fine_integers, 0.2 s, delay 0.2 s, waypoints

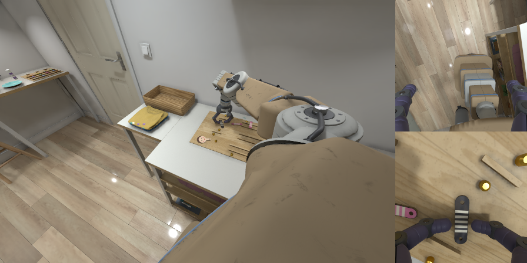R 361 -655 18, -1 0 -100, 68 73 0, 25, tips 0 -21 130, 0 21 131. L 384 142 410, 0 0 -100, 0 -100 0, 126, tips 0 75 146, 0 -74 147. Base. Head -50 45. Camera 73 -65 584, 45 -54 -71, -77 -64 0
36126,-65522,1764,-11457,-29190,34,2452,0,-2058,13032,0,2054,13123,38433,14225,40975,-31401,4,20,12610,0,7455,14602,0,-7403,14656,0,0,0,-8737,7853

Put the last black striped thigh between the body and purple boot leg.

36188,-65518,589,-11485,-29259,-60,2541,0,-2106,13037,0,2062,13115,38443,14226,40951,-31412,1,5,12610,0,7455,14602,0,-7403,14656,-5,-1,-1,-8709,7849
